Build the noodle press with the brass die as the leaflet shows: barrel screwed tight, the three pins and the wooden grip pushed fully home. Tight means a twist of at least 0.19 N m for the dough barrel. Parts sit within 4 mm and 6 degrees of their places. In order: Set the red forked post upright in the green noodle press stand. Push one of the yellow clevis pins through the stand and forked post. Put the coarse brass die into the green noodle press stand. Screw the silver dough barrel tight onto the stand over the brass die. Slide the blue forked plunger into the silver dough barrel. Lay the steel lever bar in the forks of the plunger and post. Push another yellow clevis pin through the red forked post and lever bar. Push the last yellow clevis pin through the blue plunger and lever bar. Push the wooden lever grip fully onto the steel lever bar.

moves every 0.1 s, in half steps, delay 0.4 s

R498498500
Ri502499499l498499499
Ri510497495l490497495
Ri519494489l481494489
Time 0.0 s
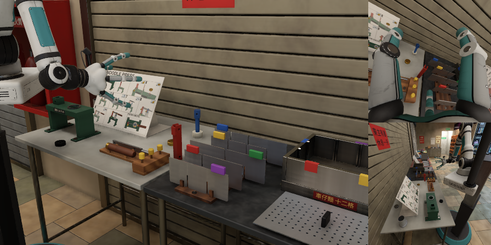C518 R444565569568521570558541430158t500410647i585472647m553573647r447573647l415472647e365462558

Ri518494489l482494489
Ri516495489l484495489
Ri512496491l488496491
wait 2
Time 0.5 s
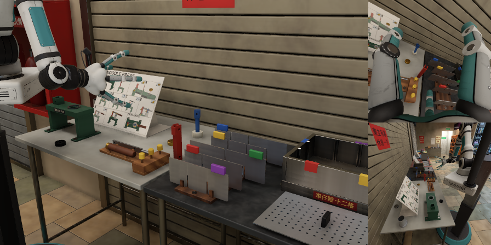C518 R444565569568521570558541430158t500410647i601467638m553573647r447573647l399467638e365462558

hold
B497498500
B490491500
B480483500
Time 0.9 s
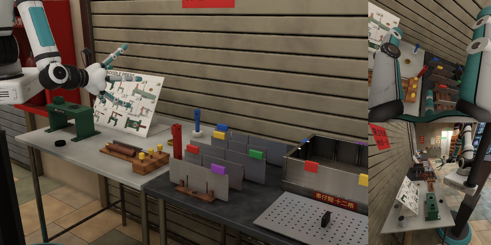C518 R444565569568521570558541430158t500410647i613463629m553573647r447573647l387463629e365462558

B472475500
B466470500
B462467500
B462467499
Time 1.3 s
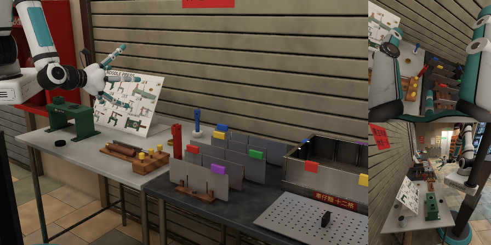C518 R440565566568522570558541430158t500410647i613463629m553573647r447573647l387463629e360462554

B465469499
B470474500
B478480500
B487488500
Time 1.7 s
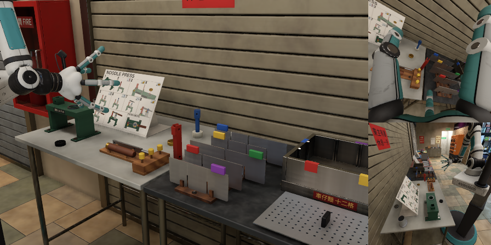C518 R422565548569521570558541430158t500410647i613463629m553573647r447573647l387463629e345462539

hold
hold
hold
hold
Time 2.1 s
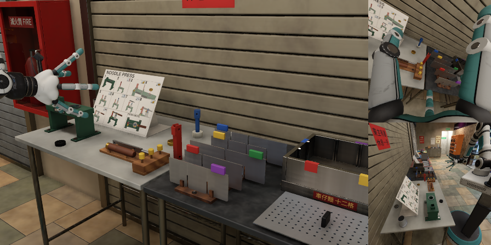C518 R413565540569521570558541430158t500410647i613463629m553573647r447573647l387463629e335462529

hold
hold
hold
hold
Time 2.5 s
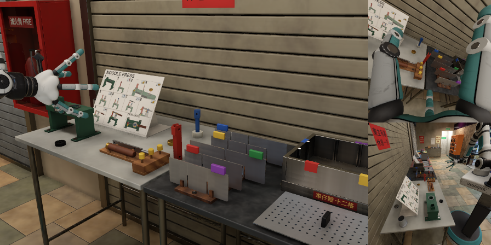C518 R414565541568521570558541430158t500410647i613463629m553573647r447573647l387463629e335462530

R503504507492494497500t500501500
R508512513485486493500t500504500m498497500r502497500
R516526523472474487500t500508500m496494500r504494500
R525536531459462481500t500510500m494492500r506492500
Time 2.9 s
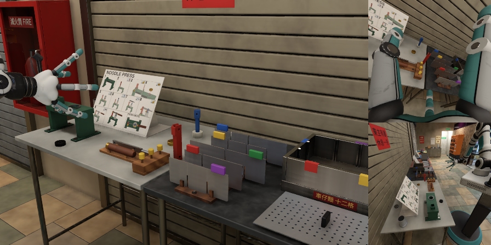C518 R414565541568522570559541430158t500410647i613463629m553573647r447573647l387463629e335462529

R531544535451452478500t500510500m494491500r506491500
R532548538450448473500t500508500m494491500r506491500
R533548534450446470500t500506500m494491500r506491500
R536546530451444468500t500505500m493491500r507491500
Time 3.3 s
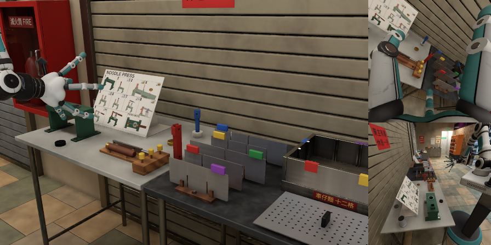C518 R417571545557531576574520436149t500418647i613463629m549567647r451567647l387463629e340465530

R538544529453444466500t500505500m493491500r507491500
R540542529455444464500t500506500m493491500r507491500
R542540527457442465500t500507500m493491500r507491500
R546536526458442463500t500508500m493491500r507491500
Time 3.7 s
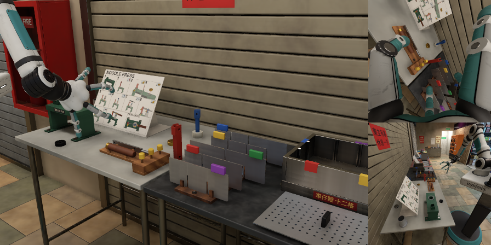C518 R426584554530554579595478479122t500428647i613463629m540555647r460555647l387463629e350470533

R550534527460442461500t500509500m493491500r507491500
R554530527461440463500t500509500m493491500r507491500
R558526528463440464500t500509500m493490500r507490500
R560524532464440462500t500509500m493490500r507490500
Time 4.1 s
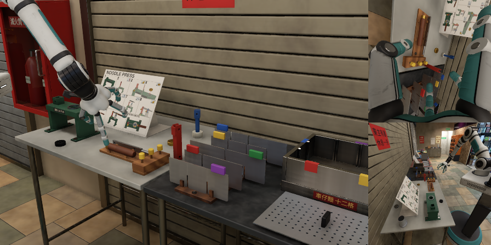C518 R435593559516570570585455526102t500435647i613463629m533545647r467545647l387463629e359475540

R563520535466438462500t500509500m497495500r503495500
R567514539466438462500t500510500m497495500r503495500
R570510544468438462500t500511500m498497500r502497500
R571506548468436462500t500511500
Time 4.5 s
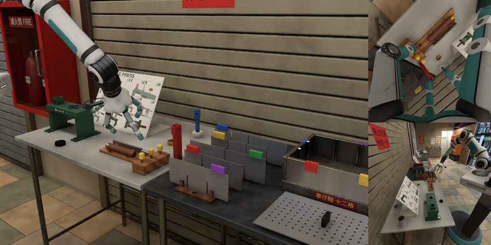C518 R450601566509586550540451577073t500448647i613463629m524533647r476533647l387463629e366480548

R572500554468436462500t500504499m497496499r503496499
R571498560470438463500t500511496i497501502m493491496r507491496l503501502
R567500562471442465500t500503500i500500499m500500499r500500499l500500499
R559504558475450469500i501500499m502502501r498502501l499500499
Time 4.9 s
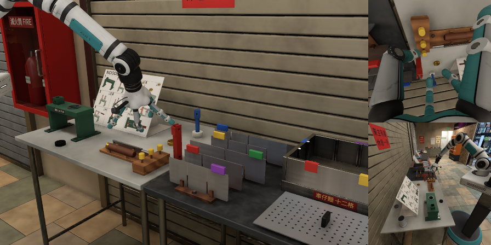C518 R466603576514593533484469594059t500461647i613463629m522530647r478530647l387463629e372486557

R540510541485470479500
R519514519493486491500
R507510505499496496500m500501500r500501500
R500504500500500498500
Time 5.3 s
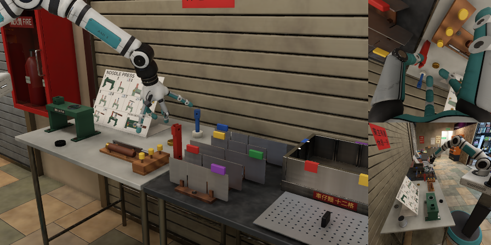C518 R481604589525594522442497581053t500465647i612463629m520528646r480528646l388463629e377493567

hold
hold
hold
hold
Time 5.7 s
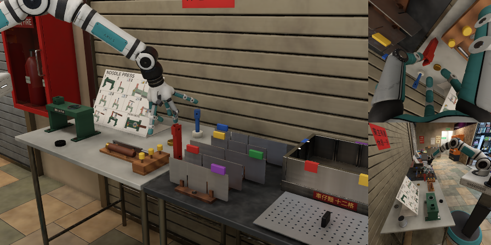C518 R483607591527594521439500579055t500464647i613463629m521529647r479529647l387463629e378496569

hold
R497496495
R497494495
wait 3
R500508500t500504500m498497500r502497500
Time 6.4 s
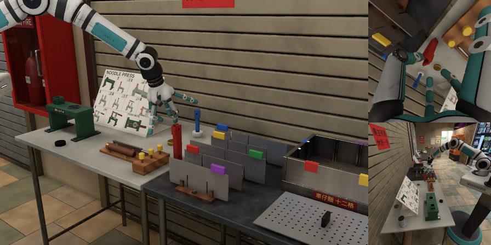C518 R483606590527594521439500579056t500464647i613463629m521529647r479529647l387463629e378496569

R504522503t500506500m497496500r503496500
R511542506
R517558509t500504499i499500501m498497499r502497499l501500501
R516558511t500510496i495501504m495493497r505493497l505501504
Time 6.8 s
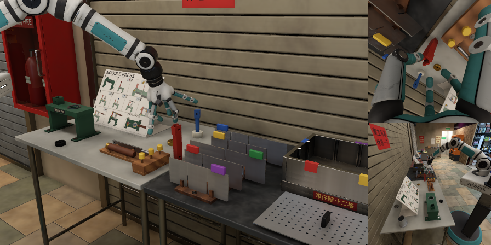C518 R483608591527594521439500579052t500466647i613463629m520528647r480528647l387463629e378496569

R513548508t500499500i499500500m499499500r501499500l501500500
R509536506t500497501i501500499l499500499
R506528503t500495502
R504522503m501501501r499501501
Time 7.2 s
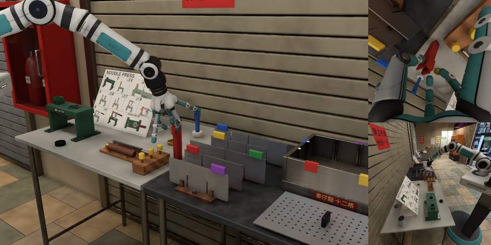C518 R487619593527594521439500579042t500473646i612464630m517524646r483524646l388464630e383507570

R504518503
R502508502
hold
hold
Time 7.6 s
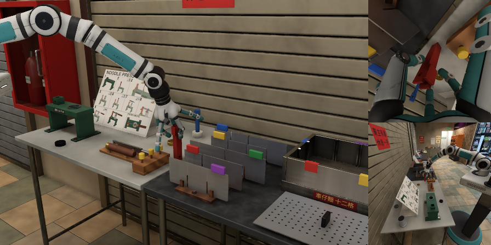C518 R489626594527594521439500579043t500470647i613463629m517524646r483524646l387463629e385514571

hold
Rt500502500m499498500r501498500
Rt500505500m497495500r503495500
Rt500508500m495493500r505493500
Rt500510500m494491500r506491500
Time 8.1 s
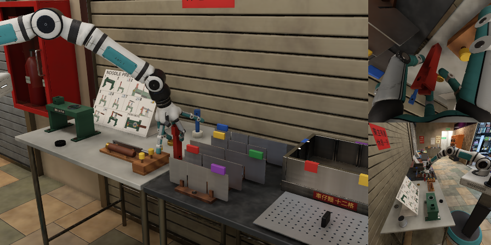C518 R489627595527594521439500579044t500470647i613463629m517524647r483524647l387463629e385515571

Rt500503499m498498499r502498499
Rt500510495i497501503m494492495r506492495l503501503
Rt500518489i494502505m490486490r510486490l506502505
Rt500524485i494502505m488482487r512482487l506502505
R498494498i494502505m490483489r510483489l506502505
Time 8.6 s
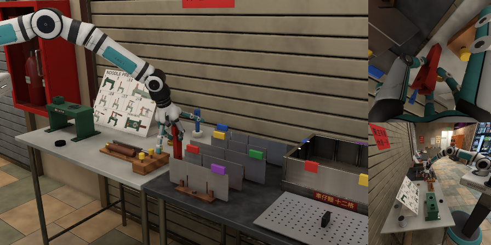C518 R489627595527594521439500579027t500479647i613463629m513517647r487518647l387463629e385515571

R498482498i494502505m492483490r508483490l506502505
R494468499i494502505m493483490r506483490l506502505
R478448511500506498500i494502504m494483491l506502504
R455432527500512498500i494502504m494483490r505482490l506502504
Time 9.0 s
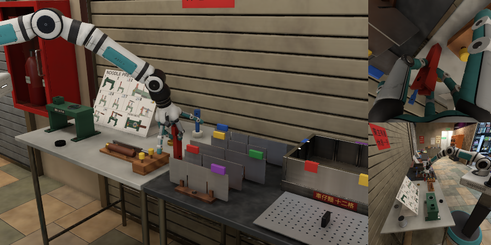C518 R489628595527594521439500579021t500481645i607465634m509516645r492516644l393465634e385515571

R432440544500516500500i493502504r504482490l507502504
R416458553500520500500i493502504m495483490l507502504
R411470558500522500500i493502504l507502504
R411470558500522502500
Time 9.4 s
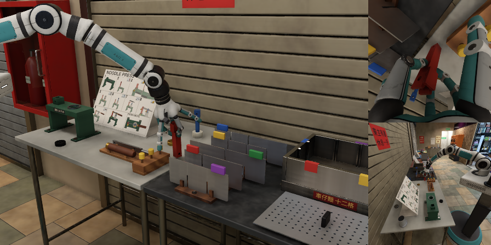C518 R486621597528594520442500581020t500480645i601467639m509515645r492516645l399467639e381504573

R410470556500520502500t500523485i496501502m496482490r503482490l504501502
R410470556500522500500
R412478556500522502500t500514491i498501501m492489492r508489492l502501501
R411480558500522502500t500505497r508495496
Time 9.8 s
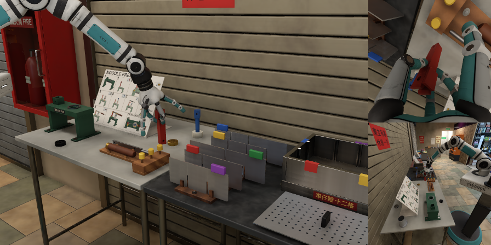C518 R468612609531594515455500589020t500480645i593470643m509515645r492515645l407470643e370487581

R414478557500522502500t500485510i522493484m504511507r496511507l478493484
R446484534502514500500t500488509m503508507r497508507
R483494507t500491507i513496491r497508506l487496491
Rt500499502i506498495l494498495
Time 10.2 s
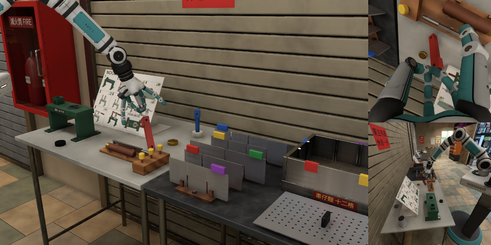C518 R449607622533594510470501595000t500495637i590471645m506505640r493505639l410471645e358476588

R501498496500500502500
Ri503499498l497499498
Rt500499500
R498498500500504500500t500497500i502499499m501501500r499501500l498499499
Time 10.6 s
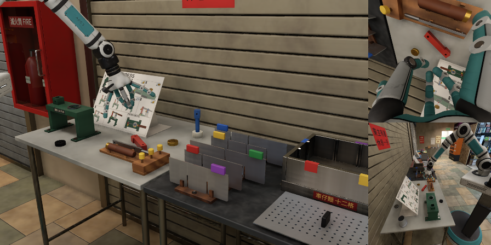C518 R440604628534594507478500598016t500484646i608465632m509513647r490513647l392465632e354473590

R502504502502512502500t500494500i501499499m503504500r497504500l499499499
R507512509505526507500t500491500m505507500r495507500
R513524518508548511500t500490500m507509500r494509500
R514534525510566516500t500489500m507510500r493510500
